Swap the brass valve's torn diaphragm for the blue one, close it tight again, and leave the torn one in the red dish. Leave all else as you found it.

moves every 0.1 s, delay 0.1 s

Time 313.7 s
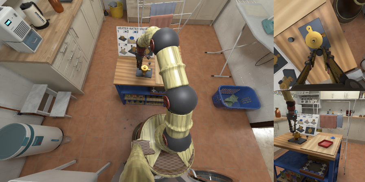C567 R511704409499600500469499405024e532568329

R502498498501440499500
R502498498501440499500
R502498498501440499500
R502498498501440499500
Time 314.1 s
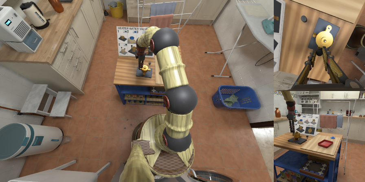C567 R511704409499600499549500413024e532569329

R502498498501440500500
R502498498501442500510
R502498498500451500500
R502498498500465500500
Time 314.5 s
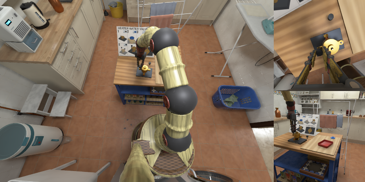C567 R511704409500600500597500476024e532569329

R502498498500491500500
R502498498500517500500
R501498499501539500500
R500498500501552500500
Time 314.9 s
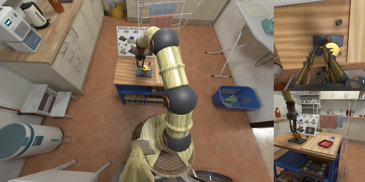C567 R511704409500600500595500469035e531569329

R500498499500557500500
R501498499500558501500
R501498499500559501500
R501498499500559500500
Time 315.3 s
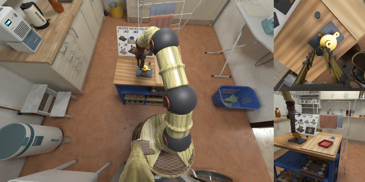C567 R511704409500600500551500414035e532568329

R501498499500558500500
R501498499500558500500
R501498499500559501500
R501498499500559501500
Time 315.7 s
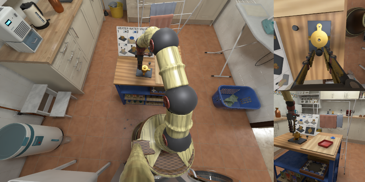C567 R511704409500600500471500404035e531569329

R502498499500558500500
R501498499500558500500
R501498499500559500500
R501498498500559501500
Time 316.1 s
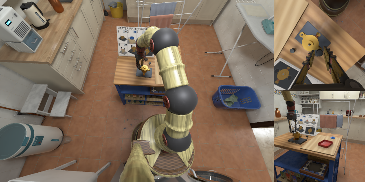C567 R511704409500600500405500468035e531569329

R501498498500558501500
R501498499500558501500
R501498499500559500500
R501499499500559500500
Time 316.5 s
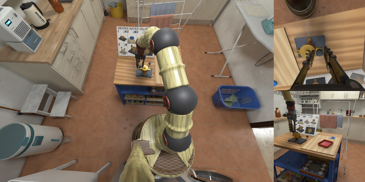C567 R511704409500600500412500548035e531569329

R501499499500558500500
R501498499500558501500
R501497499500558501500
R501498498500557500480
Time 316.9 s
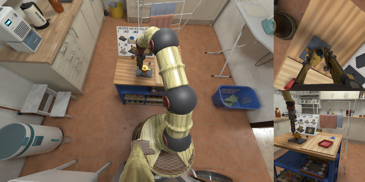C567 R511704409500600500467500594035e532569329

R501498498500548500500
R500498499500534500500
R501498499500508500500
R501498499500482500500
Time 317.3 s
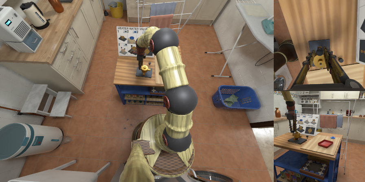C567 R511704409500600500525500597032e531569329

R501498499501460500500
R501498498500448500500
R501498498500442500500
R501498498500441500500
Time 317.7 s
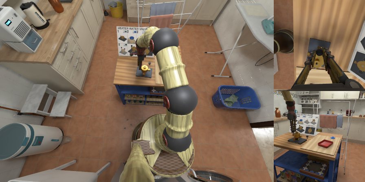C567 R511704409500600500468500595025e531569329

R501498498500441500500
R501498498500442500500
R501498498500442500500
R501498497500441500500
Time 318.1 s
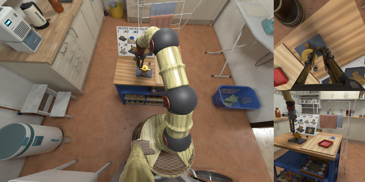C567 R511704409500600500405500530024e531569329

R501498497500441499500
R501498497500441499500
R501498497500442499500
R501498497500442499500
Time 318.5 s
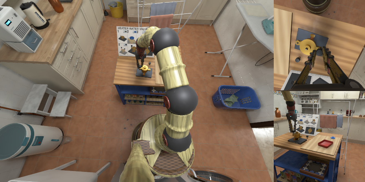C567 R511704409499600500409500458024e532568328

R502498497500441499500
R502498497500441499500
R502498497501441499500
R502498497501442499500
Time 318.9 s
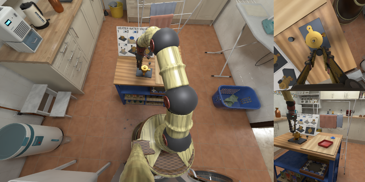C567 R511704409499600500480500402024e532569329

R502498497501442499500
R502498498501441499500
R502498498501441499500
R502498498501441500500
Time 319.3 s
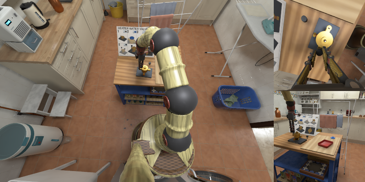C567 R511704409500600500550500414024e532569329

R502498498501441500500
R502498498501443500510
R502498498500452500500
R502498499500464500500
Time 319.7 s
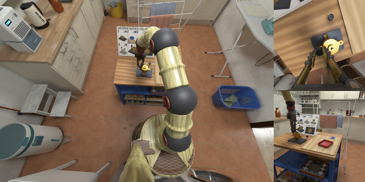C567 R511704409500600500599500484024e531569329

R502498499500480500500
hold
R501498499500499500500
hold
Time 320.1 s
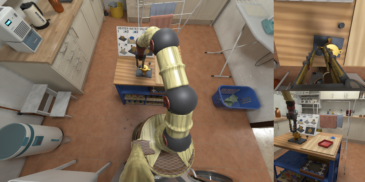C567 R511704409500600500600500502035e531569329

hold
Re498500506
hold
hold
R501499498
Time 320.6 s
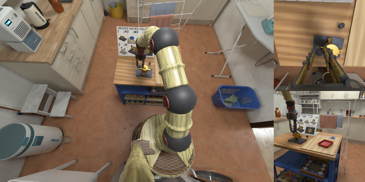C567 R511704409500600500600500502035e531568330

hold
hold
R501498499501513500500
R501498499501527500500
R501498499500542501500
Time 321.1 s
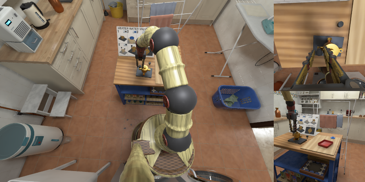C567 R511704409500600500599500484035e531568329

R501498499500552501500
R501498499500557500500
R501498499500558500500
R501498499500558500500
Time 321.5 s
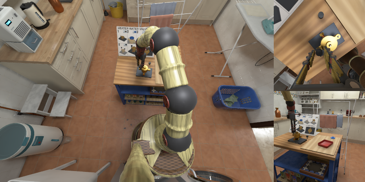C567 R511704409500600500560500420035e531568329

R501499499500559501500
R501498498500559501500
R501498498500558500500
R501498499500558500500
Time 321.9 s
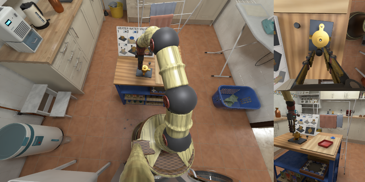C567 R511704409500600500481500402035e531568329

R501498499500558500500
R501498499500559501500
R501498499500559501500
R501498499500558500500
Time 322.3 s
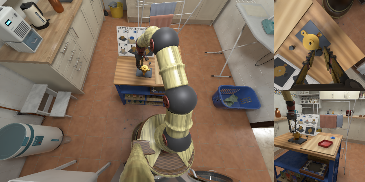C567 R511704409500600500414500449035e531568329

R501498499500558500500
R501498499500558500500
R501498499500559501500
R501498499500559501500
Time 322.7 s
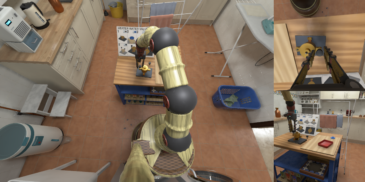C567 R511704409500600500404500528035e531568329

R501498498500558501500
R501499498500558500500
R501498499500558500500
R501498499500559500500
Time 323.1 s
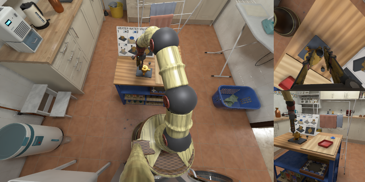C567 R511704409500600500456500590035e531568329

R501498499500559501500
R501498499500558501500
R501498499500556500480
R501498499500548500500
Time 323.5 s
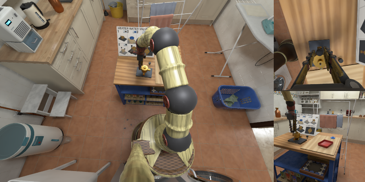C567 R511704409500600500545500589035e531568329

R501499498500535500500
R501498499500508500500
R501498499500481500500
R501498499501460500500
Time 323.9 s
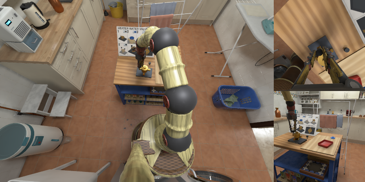C567 R511704409500600499552500586026e531569330

R501498499501448500500
R500498499500442500500
R500498498500441500500
R500498498500441500500
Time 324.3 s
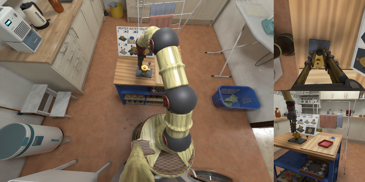C567 R511704409500600500477500597025e531568329

R500498498500442500500
R500498498500442500500
R500498497500442500500
R501498497500441500500
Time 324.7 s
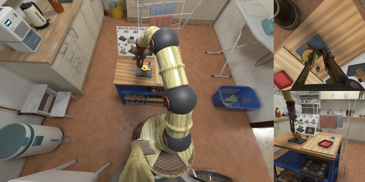C567 R511704409500600500413500549025e531568329

R501498497500441500500
R501498497500441500500
R501498497500442499500
R501498497500442499500
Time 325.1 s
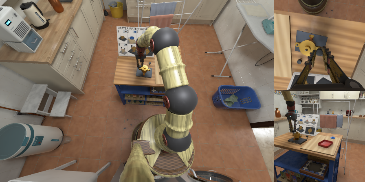C567 R511704409499600500405500468025e531568329

R501498497500442499500
R502498497500441499500
R502498497500441499500
R502498497500441499500
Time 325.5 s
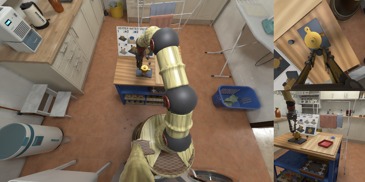C567 R511704409499600500460499408025e532568329

R502498497501442499500
R502498498500442499500
R502498498500442499500
R502498498500441499500
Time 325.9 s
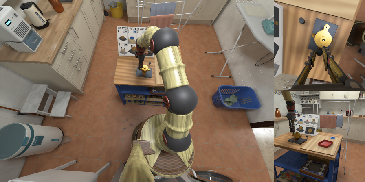C567 R511704409500600500550500413025e532568329

R502498499500441500500
R502498499500442500500
R502498499500444500500
R502498499501452499500
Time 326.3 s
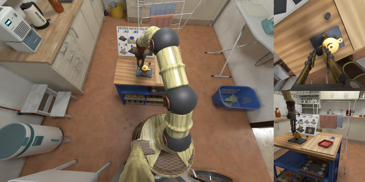C567 R511704409499600500597500477025e532568329

R502497499501463499500
R501496499500479500500
R501495499
R501496499500499500500
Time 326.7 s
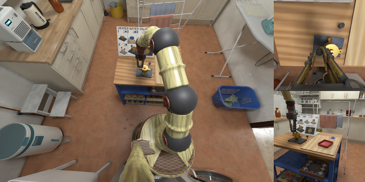C567 R511703409500600500600500503025e532568329

hold
hold
R500491499500502500500
R498485500500503500500
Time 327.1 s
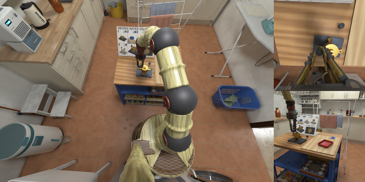C567 R511702409500600500600500502025e531568329

R488483502500505500500
R477491503500506500500
R464506505500508500500
R457521506500510500500
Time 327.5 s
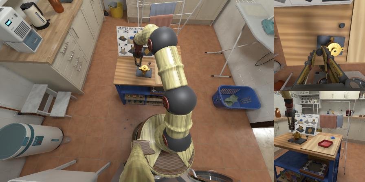C567 R499701412500600500600500491025e527569329

R460533506500511501500
R469537505501511501500
R482537502501510501500
R490532500501508501500
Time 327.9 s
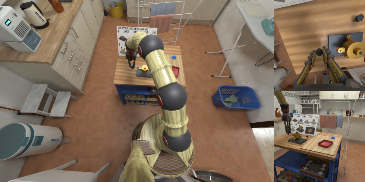C567 R488716413501600499597499477025e519582334

R497524499501505501500
R500516499501503501500
R501509499
R501504499
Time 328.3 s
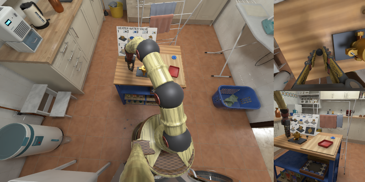C567 R487723413500600500596500473025e517587336

R501500499
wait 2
R501499499
R501500499
hold
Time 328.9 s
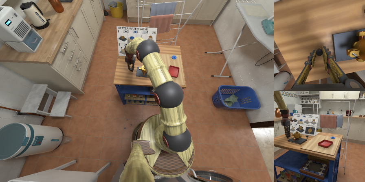C567 R487724413500600500596500473025e517588337

hold
R501499499500500500510
R501498499500500500509
Re497502504
hold
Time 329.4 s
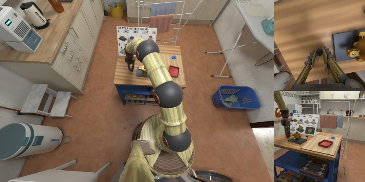C567 R487724413500600499596500473025e517588337

hold
hold
hold
R501496499501500500540
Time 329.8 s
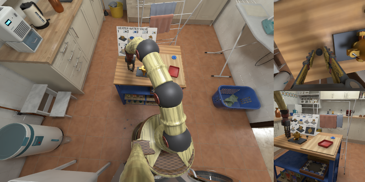C567 R487724413500600500596500473034e517587337

R502489499501501500540
R504479498501501499540
R510466497504503497540
R518456496508506495540
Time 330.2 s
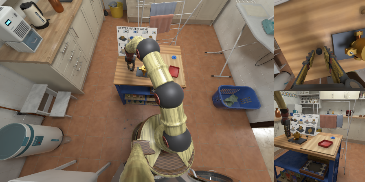C567 R488719413501600501596499472040e518581334

R531451493515512492540
R542453490520516488534
R547461489522517486500
R546472490522516486500
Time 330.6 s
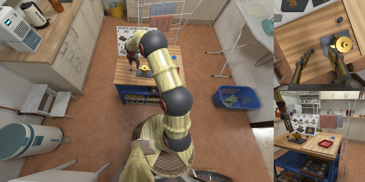C567 R502700411515596523589496455074e522562320

R542483492520515488500
R537491493518514489500
R530497494515511491500
R523503494512508492500
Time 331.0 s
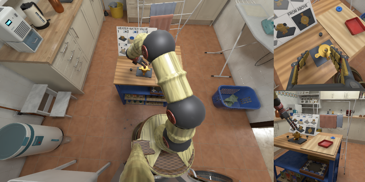C567 R519694408537582543577499436086e523561312

R515505496508505495500
R508507498504503497500
hold
R502502498
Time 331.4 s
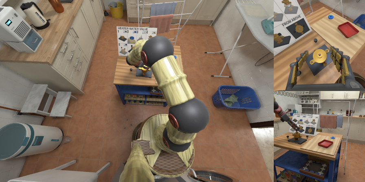C567 R523697408543577547574500432086e522564312

hold
hold
hold
R501499499
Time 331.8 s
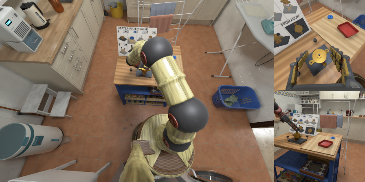C567 R523697407543577547574500432086e522564312

hold
hold
hold
R501505500
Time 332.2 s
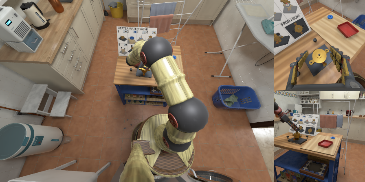C567 R523697407544577547574500432086e522564312

R501513500
R501520500
R500520500
R500518499
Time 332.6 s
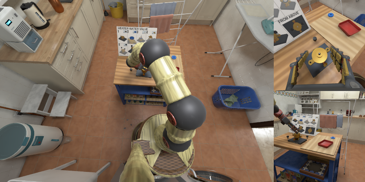C567 R523706408544577547573500432086e520570315

R501513499501499500469
R501508497
R501502498
hold
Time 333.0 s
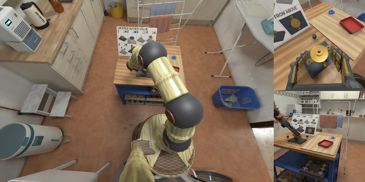C567 R523709407544576548574500433080e520573316

hold
hold
R501499499
hold
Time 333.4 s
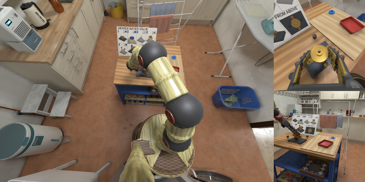C567 R523709408543576548574500433067e520573316

hold
R501491499
R501481499
R501467500
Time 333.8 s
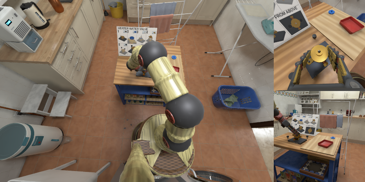C567 R523707407543576548574500433066e520571315

R501458499
R501459500
R500467504
R497481516
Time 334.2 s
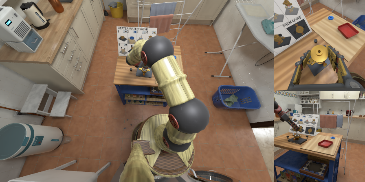C567 R523693408543577548574500433066e522562311

R493493530
R491507543
R489518551
R489528552
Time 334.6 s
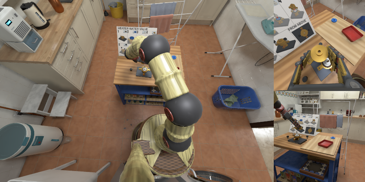C567 R519695424544577546573499432066e520570321

R489535548
R491539540
R493540531
R496538519
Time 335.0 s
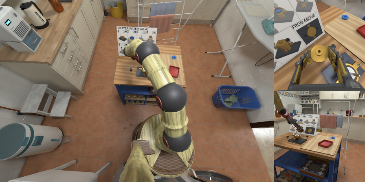C567 R515712441544577546573499432066e516591334

R497533510
R499524504
R499515501
R500508499
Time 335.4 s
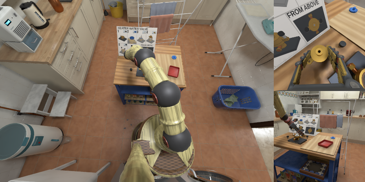C567 R514725445544577547574500432066e515602337

R500503498
hold
hold
R501498499500500500512
R501497499500500500515
